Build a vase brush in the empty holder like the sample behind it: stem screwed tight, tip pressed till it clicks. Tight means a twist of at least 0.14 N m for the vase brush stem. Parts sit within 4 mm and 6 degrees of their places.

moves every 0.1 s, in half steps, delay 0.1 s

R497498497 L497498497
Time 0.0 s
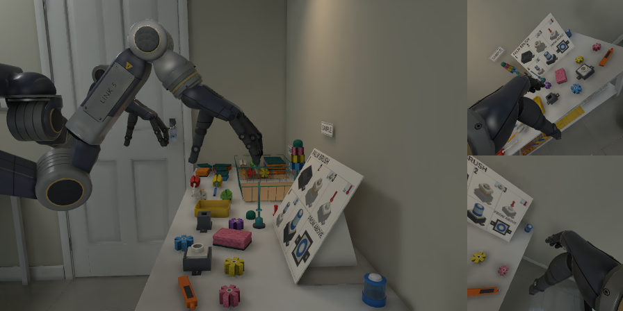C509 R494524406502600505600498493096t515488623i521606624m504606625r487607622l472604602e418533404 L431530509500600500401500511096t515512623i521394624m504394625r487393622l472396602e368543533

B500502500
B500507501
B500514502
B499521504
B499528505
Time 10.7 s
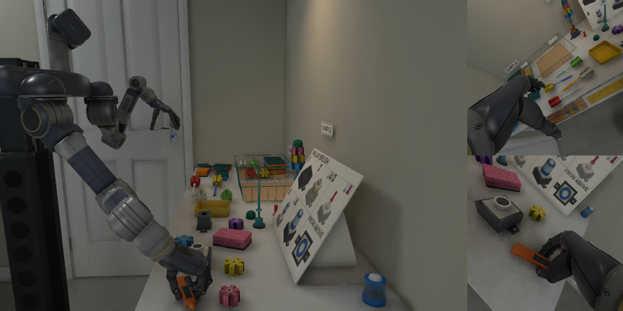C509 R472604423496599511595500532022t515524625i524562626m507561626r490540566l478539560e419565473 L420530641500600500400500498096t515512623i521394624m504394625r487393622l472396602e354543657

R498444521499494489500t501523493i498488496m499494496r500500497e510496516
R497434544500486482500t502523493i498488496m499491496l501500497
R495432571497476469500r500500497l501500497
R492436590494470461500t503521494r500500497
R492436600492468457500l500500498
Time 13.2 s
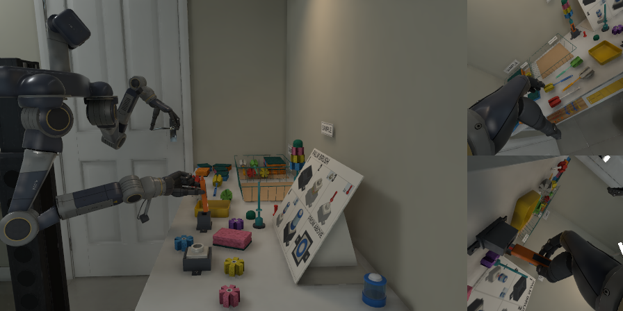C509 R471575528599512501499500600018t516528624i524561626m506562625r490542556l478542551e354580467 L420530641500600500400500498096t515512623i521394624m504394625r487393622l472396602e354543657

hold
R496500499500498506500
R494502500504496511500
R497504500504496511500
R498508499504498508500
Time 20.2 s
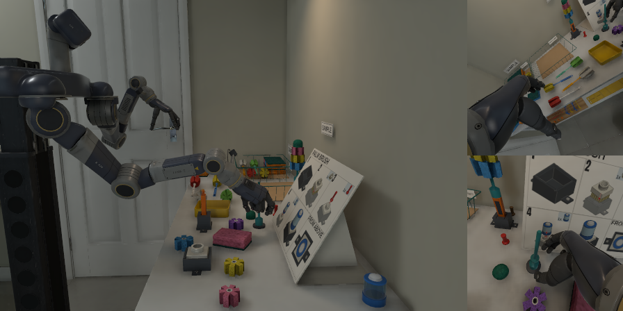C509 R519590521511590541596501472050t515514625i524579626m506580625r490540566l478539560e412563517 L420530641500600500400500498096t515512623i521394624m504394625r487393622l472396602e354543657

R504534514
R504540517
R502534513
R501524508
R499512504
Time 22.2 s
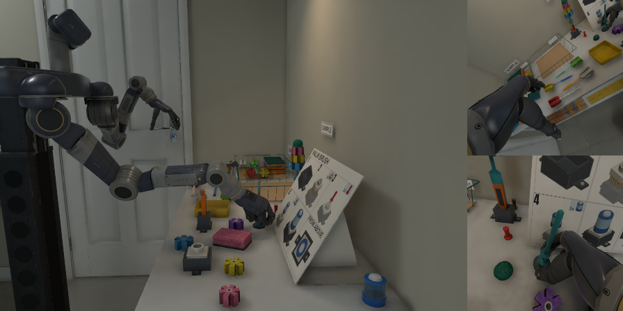C509 R520601526512590541596500471039t515520625i523574626m506574625r490540566l478539560e411564517 L420530641500600500400500498096t515512623i521394624m504394625r487393622l472396602e354543657

Rt500505500i500494500m500495500
Rt500505499i500494499m500495500
Rt500506499i500494499m500495500
Rt500505500i500494500m500495500
Rm500501500
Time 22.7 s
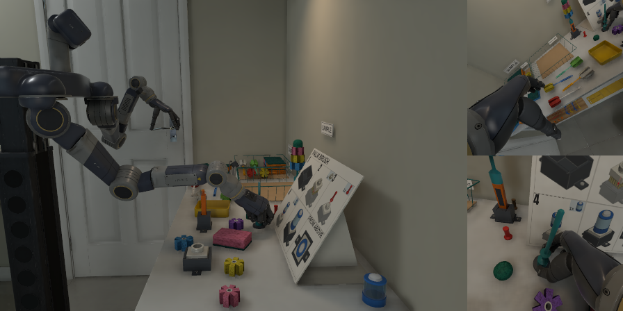C509 R520601525512590541596500471024t515527624i524565625m506568626r490540566l478539560e411564517 L420530641500600500400500498096t515512623i521394624m504394625r487393622l472396602e354543657

Rt500502499i500499500m500498499
R497500500t501510497i499497498m500494498r500500497l501500498
Rt502517494i499493497m500491497
Rt501511497i499494498m500495498r500500497l501500497
R498488499t501512497i499492498m500494498r500500497
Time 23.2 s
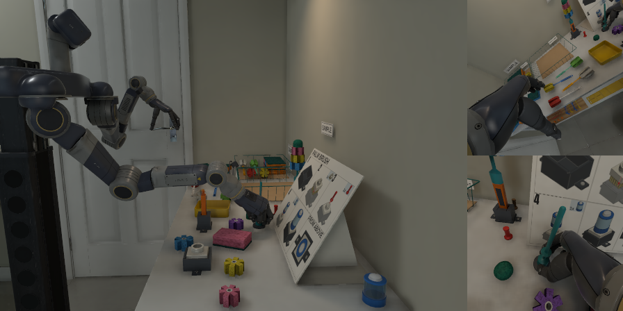C509 R520601526512590541596500471019t515530623i524564625m506565625r490540564l479539558e411564517 L420530641500600500400500498096t515512623i521394624m504394625r487393622l472396602e354543657

R498472499r500500497l501500498e504490511
R496456499t501512497m500493498r500500497l501500498
R488448498500498500500t501513497r500500497l500500498
R473446498500494500500t502514496i499492498l500500498
R452450501500486500500r500501497l500500498
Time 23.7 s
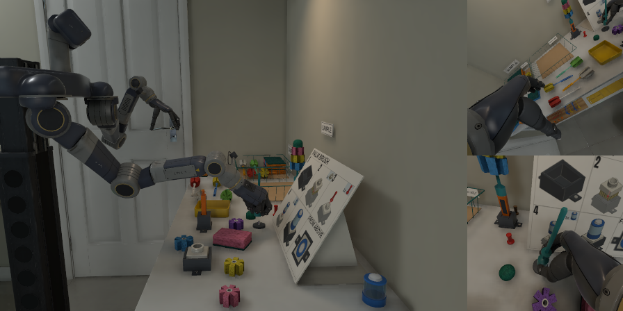C509 R518591526512590541596500472019t515530624i524564625m507565625r490540560l479539554e411563519 L420530641500600500400500498096t515512623i521394624m504394625r487393622l472396602e354543657

R431450502500480500500t502515495i498491497m499493497l500501498
R412444502500476500500t502517495i498490497m499492497r500501498l500501498
R402440504500474500500r500501498
R400438504499472502500l500501499e475514502
R401438503500472503500r499501499e482508503
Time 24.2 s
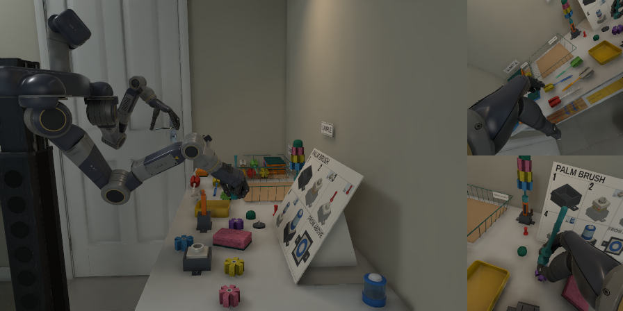C509 R499578527506590542599499489018t515530624i524564625m506564625r490541557l479540552e403568519 L420530641500600500400500498096t515512623i521394624m504394625r487393622l472396602e354543657

R407442502502474501500e487504502
R419458503502476501500
R436478501503482503500
R457496501503488503500
R477514499502492501500
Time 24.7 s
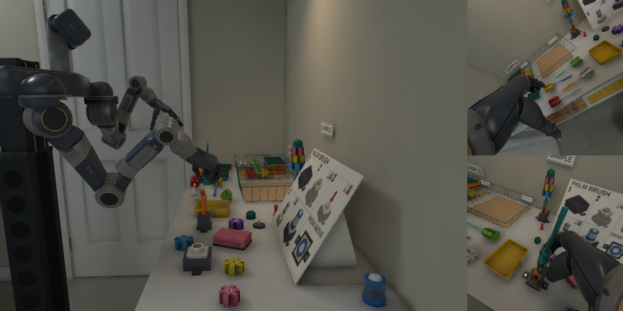C509 R475565528496590543599499512018t515530624i524564625m506564625r490542556l478541551e398571519 L420530641500600500400500498096t515512623i521394624m504394625r487393622l472396602e354543657

R490516497
R495508496
hold
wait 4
R496502499498500493500
R493506499498500487500
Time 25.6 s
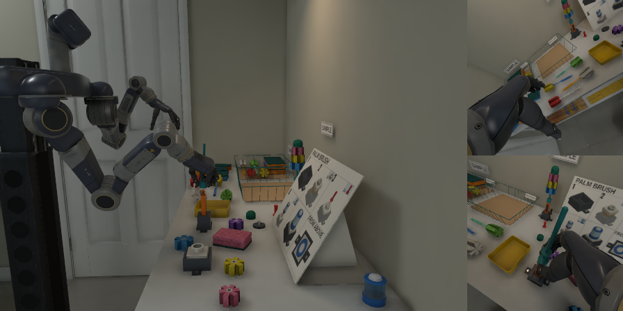C509 R473568527494590543599500514018t515530624i524564625m506564625r490542556l478541551e395572517 L420530641500600500400500498096t515512623i521394624m504394625r487393622l472396602e354543657

R493508499498500487500
R496508499498500490500
R496508499
R497510497t501517495r500501500l500501500
R498506499
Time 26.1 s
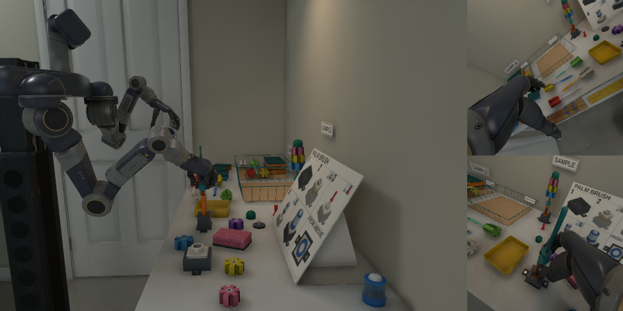C509 R472570528502591541599491514018t515530624i524564625m506564625r490542556l478541551e389576514 L420530641500600500400500498096t515512623i521394624m504394625r487393622l472396602e354543657

hold
hold
R496500499500522500500
R496502499500548500500t501518494i498489496m500492497
R492502501500572500500
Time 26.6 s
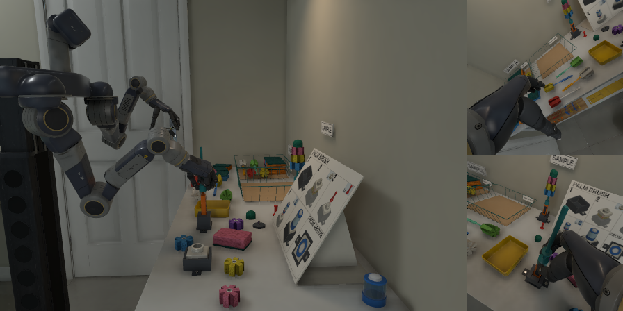C509 R472571528503591541599492512018t515530624i524564625m506564625r490543556l478542551e386577513 L420530641500600500400500498096t515512623i521394624m504394625r487393622l472396602e354543657

R493502502499588502500
R495502503500596500500e464492533
R496502505500598500500
R495502506499598502500
R495502506497598500500
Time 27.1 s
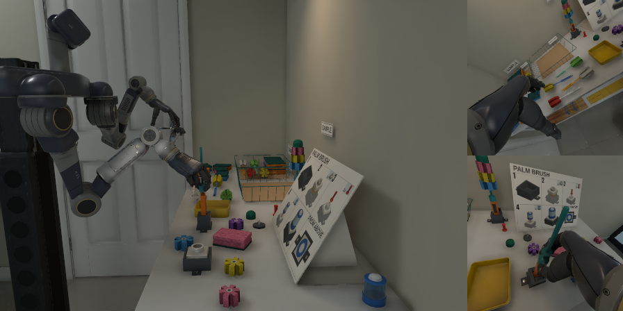C509 R472571528533591526574492433018t515530624i523564625m506564625r490543556l478542551e376577519 L420530641500600500400500498096t515512623i521394624m504394625r487393622l472396602e354543657

R498502506497598500500
R500502506500598500500
R502502504500600500500e558406583
R502502504499596502500e558380586
R500502506500578503500e559386563
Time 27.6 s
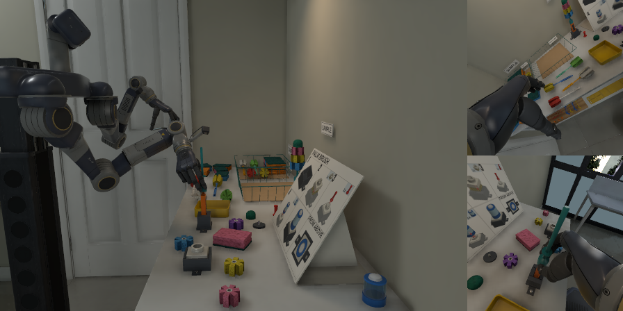C509 R472571529541591492500492400018t514531624i523564625m506565625r490543556l478542551e386559540 L420530641500600500400500498096t515512623i521394624m504394625r487393622l472396602e355543657

R500500503502558501500e554414532
R500500500500532500500
R498500499
hold
hold
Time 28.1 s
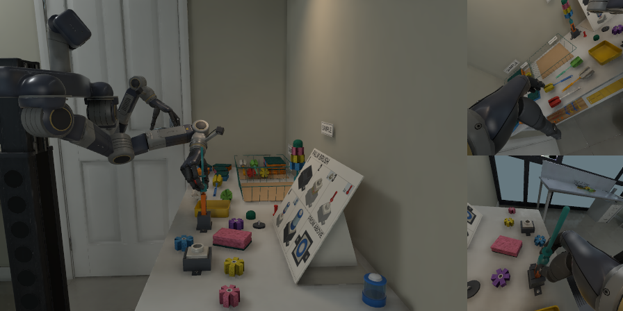C509 R473571529531591472448491415018t514531623i523564625m506565625r490543556l478542551e397541549 L420530641500600500400500498096t515512623i521394624m504394625r487393622l472396602e354543657

Rt502513496i499491497m500493497e496490505
R497500497502494501500t500504499i500497499m500498499
R497502497503474500500t500499500i500501500m500501500e460508511
R497502495504452498500t500498500i500502500m500502500
R494502492508432499500t499497500i499503500m500504500
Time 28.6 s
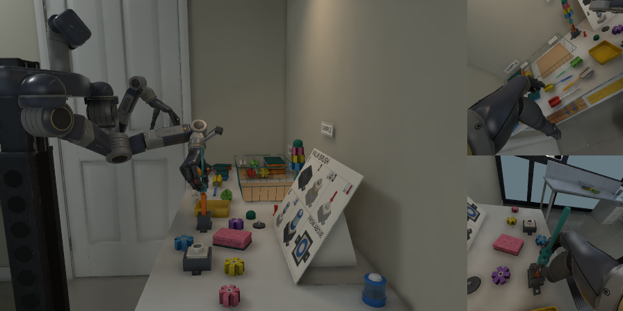C509 R473571529533591476456492411020t515529624i524564625m506565625r490543556l478542551e392541550 L420530641500600500400500498096t515512623i521394624m504394625r487393622l472396602e354543657

R493500489514414499500t499496500i500504500m500504500e407550490
R496498486517408501500t500492500i500508500m500507500r500499502l501498503e419538487
R499496486519410505500r500498506l500499503
R503496487519410508500r500499504l500499504
R506498490516410509500r500499503
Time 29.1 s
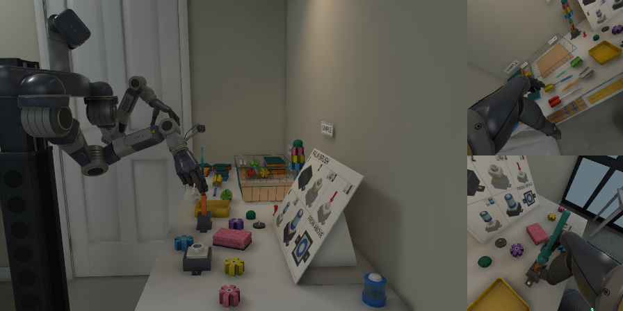C509 R472571528534592518532506405035t515522624i524572625m506572625r490541558l478541553e372551548 L420530641500600500400500498096t515512623i521394624m504394625r487393622l472396602e354543657

R506498492514410509500r500500502l501498504
R505498494508408509500t500499501m500501501
R505498497505404507500r500500502l501499503
R506498500503400505500r500500502
R507498501502396501500r500500502e602486469
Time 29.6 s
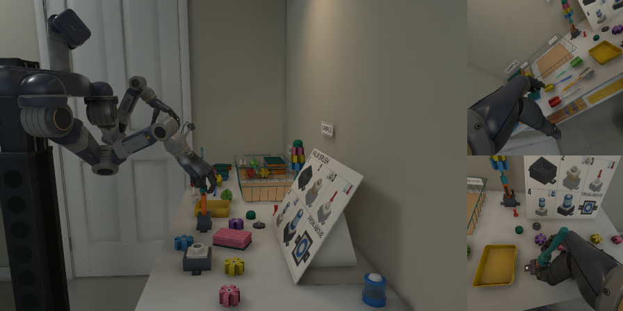C509 R473571528501591542588519456039t515519624i524574625m506574625r490541563l478539558e387551546 L420530641500600500400500498096t515512623i521394624m504394625r487393622l472396602e354543657

R506498502500394500500r500500502l500500501
R503498505500394500500
R502500504502394501500e581480453
R500500503502396501500e573454470
R499498504502400501500e558410502
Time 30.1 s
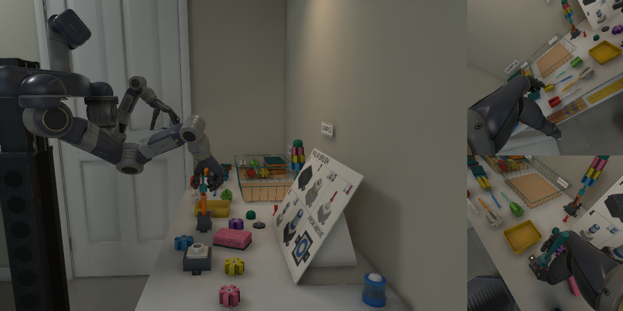C509 R473571528465591523585521549040t515519625i524574625m506575626r490541565l478539560e412547535 L420530641500600500400500498096t515512623i521394624m504394625r487393622l472396602e354543657

R496498507500400500500e552386513
R495496509501398498500e541394504
R496496507501396498500e533412491
R496496505500396497500e529428488
R493498502500396497500e514444493
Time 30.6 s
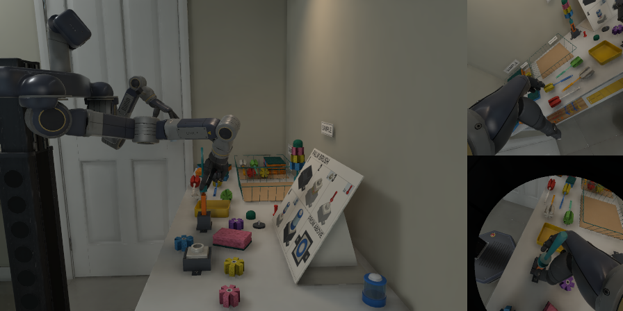C509 R473571529462590479496521598040t515519625i524574625m506575626r490541565l478539560e425521535 L420530641500600499400500498096t515512623i521394624m504394625r487393622l472396602e354543657

R490498502501396498500e503454500
R490498502500400500500t500505500i500497501m500495500e496468507
R492498501498416499500t500512500i500489501m500488500e487482515 Le503500500
R494498498498438499500t500506500i500494501m500494500
R495498496500468500500t501508499i500496499m500496499l501500499
